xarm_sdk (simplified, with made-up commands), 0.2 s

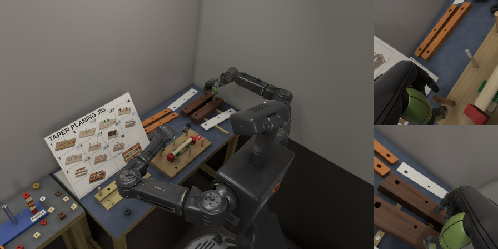R 560 -479 136, 1 0 -100, 100 -1 1, 27, tips 15 18 124, 15 76 125, 7 43 74, -10 40 66, -21 39 60. L 509 -16 91, -2 2 -100, -90 43 3, 16, tips 15 -25 124, 15 -67 125, 6 -44 65, -10 -40 59, -22 -39 53. Base. Camera -189 710 1204, 44 -58 -68, -75 -65 7
right.set_servo_cartesian([559.8, -479.2, 136.3, 179.7, 0.0, 89.6])
right.set_gripper_position(239)
right.move_thumb(15.0, 17.7, 124.2)
right.move_index(14.6, 76.0, 125.3)
right.move_middle(6.6, 43.3, 73.7)
right.move_ring(-9.7, 40.4, 66.1)
right.move_little(-21.5, 38.9, 59.5)
left.set_servo_cartesian([508.9, -16.2, 91.2, 178.4, 0.6, -115.2])
left.set_gripper_position(143)
left.move_thumb(15.0, -24.7, 124.2)
left.move_index(15.3, -67.3, 125.4)
left.move_middle(6.4, -44.4, 65.1)
left.move_ring(-10.0, -40.3, 59.0)
left.move_little(-21.5, -39.5, 53.3)
base.move(0.0, 0.0, 0.0)

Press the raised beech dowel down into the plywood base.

right.set_servo_cartesian([559.8, -479.2, 136.2, 179.7, 0.0, 89.6])
right.set_gripper_position(238)
right.move_thumb(15.1, 17.0, 124.2)
right.move_index(14.6, 75.9, 125.3)
right.move_little(-21.7, 38.9, 59.3)
left.set_servo_cartesian([508.7, -16.6, 91.1, 178.4, 0.7, -115.3])
left.set_gripper_position(146)
left.move_thumb(15.1, -24.7, 124.2)
left.move_index(15.2, -68.8, 125.4)
left.move_middle(6.4, -42.9, 69.9)
left.move_ring(-10.0, -40.4, 64.1)
left.move_little(-21.3, -39.8, 56.5)
base.move(-0.1, 0.0, 0.0)
